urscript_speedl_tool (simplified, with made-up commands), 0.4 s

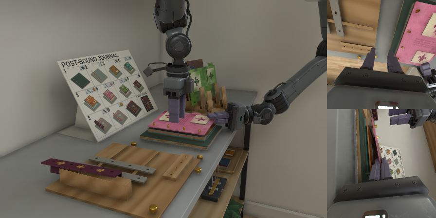R 168 344 1000, -96 -2 -29, 4 -100 -5, 7. L 39 280 836, 0 100 0, 41 0 91, 36. Base. Camera 1220, 0 29 96, 100 1 0

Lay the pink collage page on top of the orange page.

right: speedl(in_tool([0.002, -0.001, 0.001, 0.00, 0.00, 0.01]), a=5)
right: rq_move(196)
left: speedl(in_tool([0.076, 0.117, 0.093, 0.02, -0.01, -0.02]), a=5)
left: rq_move(158)
set_base([0.000, 0.000, 0.000])
